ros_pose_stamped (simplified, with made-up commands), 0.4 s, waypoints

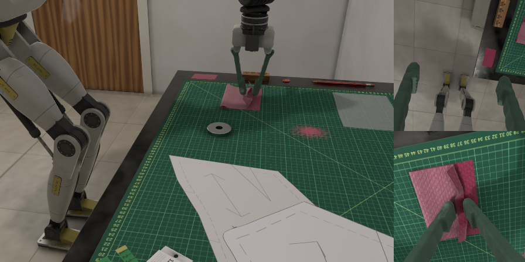R 707 -220 31, 0 0 -100, 100 -2 0, 14. L 590 45 252, 0 0 -100, 0 -100 0, 124. Camera 724 -1155 423, -14 86 -49, 99 17 0
right_pose: {position: {x: 0.7066, y: -0.2204, z: 0.0308}, orientation: {x: -0.713, y: -0.701, z: 0.001, w: 0.001}}
right_gripper: {position: 0.0141}
left_pose: {position: {x: 0.5899, y: 0.0447, z: 0.2522}, orientation: {x: 1.000, y: 0.000, z: 0.000, w: 0.000}}
left_gripper: {position: 0.1240}

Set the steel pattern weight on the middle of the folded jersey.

right_pose: {position: {x: 0.7061, y: -0.2204, z: 0.0313}, orientation: {x: -0.714, y: -0.700, z: -0.001, w: -0.001}}
right_gripper: {position: 0.0297}
left_pose: {position: {x: 0.5898, y: 0.0447, z: 0.2522}, orientation: {x: 1.000, y: 0.000, z: 0.000, w: 0.000}}
